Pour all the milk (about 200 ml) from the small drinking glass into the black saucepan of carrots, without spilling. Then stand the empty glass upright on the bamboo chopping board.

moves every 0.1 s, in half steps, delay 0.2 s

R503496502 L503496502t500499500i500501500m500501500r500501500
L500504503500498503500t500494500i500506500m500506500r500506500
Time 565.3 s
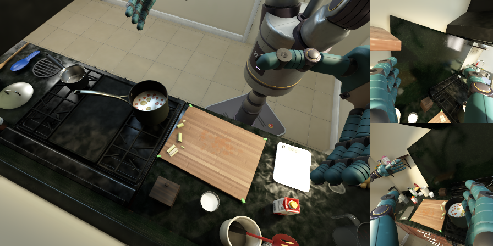C561 R475615446506512401410544500202t500381732i537616735m500616735r463616735e541522561 L555575299409507459459478589201t500620732i537383734m500383734r463383734e675489401

L498516503502494507500t500488500i500512500m500512500r500512500
L492538504506488512500t500489500i500512500m500512500r500512500
L486558502507482518500t500491500i500511500m500511500r500511500
L481576498507476520500t500493500i500511500m500511500r500511500
L478584496507474520500t500494500i500511500m500511500r500511500
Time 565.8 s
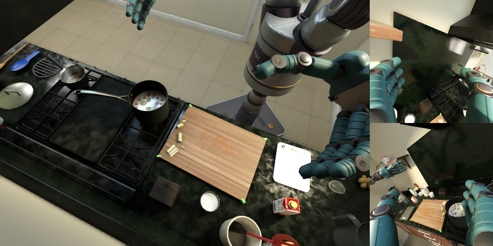C561 R475614446506512401410544500202t500381732i537616735m500616735r463616735e541522561 L552585299413500450452470583177t500605732i537400735m500400735r463400735e672492392

L476586495507476518500t500494500i500511500m500511500r500511500
L477586498508476513500t500493500i500511500m500511500r500511500
L477586501507476510500t500492500i500511500m500511500r500511500
L478592506507474508500t500491499i500511500m500511500r500511500
L481600516506472505500t500490499i500511500m500511500r500511500
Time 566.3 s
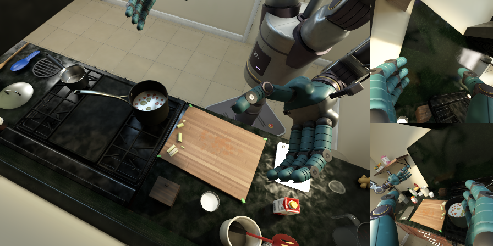C561 R475615446506512401410544500202t500381732i537616735m500616735r463616735e541521561 L547606296426493433440459569151t500596733i537416735m500416735r463416735e652508363

R502498501 L482606521507472500500t500490499i500510500m500510500r500510500
L483612522512472494500t500490500i500505500m500505500r500505500
L484614518514474488500t500489500i500503500m500503500r500503500
L482612511515476484500t500489500
L479612505518480479500t500498500i500503500m500503500r500503500
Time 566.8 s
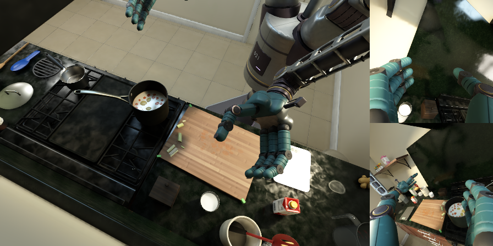C561 R475615446506512401410544500202t500381732i537616735m500616735r463616735e541521561 L542636299446502416424457548125t500582732i537428735m500428735r463428735e626533345

L479610502525482473500t500501500i500501500m500501500r500501500
L481606498528486469500t500497500
L480602497532490467500t500493500i500503500m500503500r500503500
L482598491536490465500t500499500i500499500m500499500r500499500e493500502
L483592490541494465500t500498500i500499500m500499500r500499500
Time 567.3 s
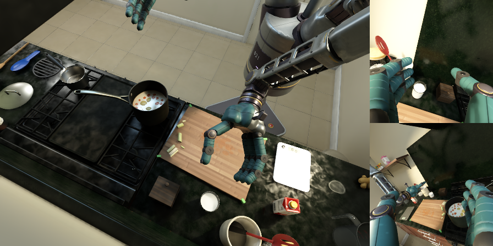C561 R475615446506512401410544500202t500381732i537616735m500616735r463616735e541521561 L537668299465530411408471526117t500575732i537430735m500430735r463430735e611544344

L486584489542496467500
L490574487543498469500
L490562487541500475500
L492548487535502479500
R503496502 L495536486529502484500
